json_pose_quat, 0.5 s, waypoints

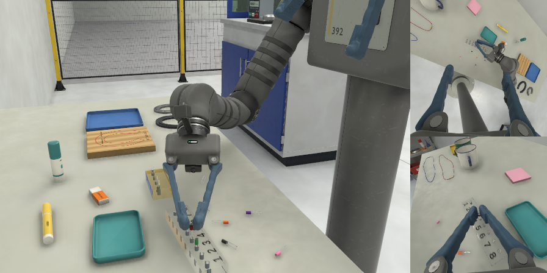R 557 145 858, 35 75 -56, 91 -42 0, 4. L 378 195 1157, 37 -23 -90, 16 -94 30, 124. Camera 753 625 1202, -39 -85 -36, -91 42 0
{"right": {"position": [0.557, 0.145, 0.858], "rotation": [0.252, -0.744, -0.475, -0.397], "gripper": 0.004}, "left": {"position": [0.378, 0.195, 1.157], "rotation": [0.138, 0.969, 0.107, 0.176], "gripper": 0.124}}

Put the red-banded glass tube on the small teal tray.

{"right": {"position": [0.585, 0.115, 0.899], "rotation": [0.191, -0.808, -0.465, -0.308], "gripper": 0.002}}
